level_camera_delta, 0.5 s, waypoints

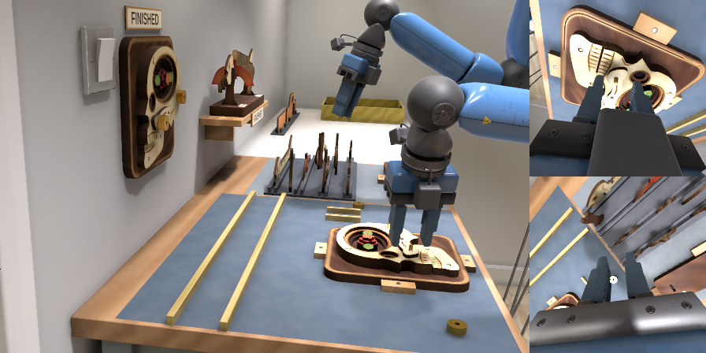R 181 175 1268, -31 95 4, 60 16 79, 24. L 237 307 830, 1 96 27, -100 2 -4, 39. Camera 371, 1 25 97, 100 -3 0

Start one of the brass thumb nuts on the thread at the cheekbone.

R500500500 L520515318469454494500
